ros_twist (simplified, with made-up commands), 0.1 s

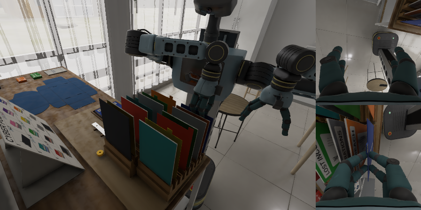R 343 93 226, 14 -2 -99, -97 18 -14, 0, tips 19 -7 132, 19 8 132, -19 8 132, -19 -8 131. L 273 299 233, 0 0 -100, 0 -100 0, 112, tips 19 66 131, 19 -66 131, -19 -66 131, -19 66 131. Base. Camera 854 209 576, -72 -42 -55, -53 85 5

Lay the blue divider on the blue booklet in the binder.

right_twist: {linear: {x: -0.002, y: -0.006, z: 0.079}, angular: {x: 0.01, y: 0.13, z: 0.00}}
right_gripper: {position: 0.000}
right_thumb: {thumb_x: 0.000, thumb_y: 0.089, thumb_z: -0.058}
right_index: {index_x: 0.000, index_y: -0.128, index_z: -0.093}
right_middle: {middle_x: 0.000, middle_y: -0.124, middle_z: -0.093}
right_ring: {ring_x: 0.000, ring_y: 0.119, ring_z: -0.089}
left_twist: {linear: {x: 0.000, y: 0.000, z: 0.000}, angular: {x: 0.00, y: 0.00, z: 0.00}}
left_gripper: {position: 0.112}
left_thumb: {thumb_x: 0.000, thumb_y: 0.000, thumb_z: 0.000}
left_index: {index_x: 0.000, index_y: 0.000, index_z: 0.000}
left_middle: {middle_x: 0.000, middle_y: 0.000, middle_z: 0.000}
left_ring: {ring_x: 0.000, ring_y: 0.000, ring_z: 0.000}
cmd_vel: {linear: {x: 0.000, y: 0.000}, angular: {z: 0.00}}
